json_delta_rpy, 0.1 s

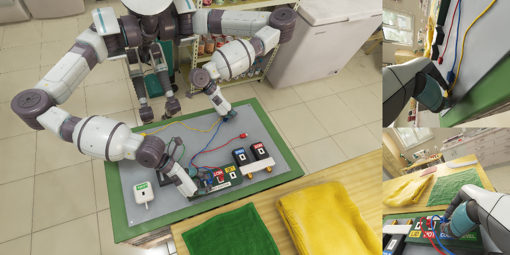R 896 -9 72, 5 76 -65, 99 -14 -9, 3, tips 22 42 153, 24 75 155, 9 56 79. L 601 259 27, -5 68 -74, -100 -8 0, 10, tips 21 -36 154, 23 -80 155, 9 -55 93. Base. Camera 1080 -190 840, -48 24 -85, 37 93 5

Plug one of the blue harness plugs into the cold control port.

{"right": {"position": {"x": -0.1, "y": -0.3, "z": 0.4}, "rotation": {"roll": -1.5, "pitch": 0.4, "yaw": 0.0}, "grip": 0.00, "middle": {"middle_x": 0.0, "middle_y": 0.0, "middle_z": -0.9}}, "left": {"index": {"index_x": -0.4, "index_y": 1.1, "index_z": -0.7}}}
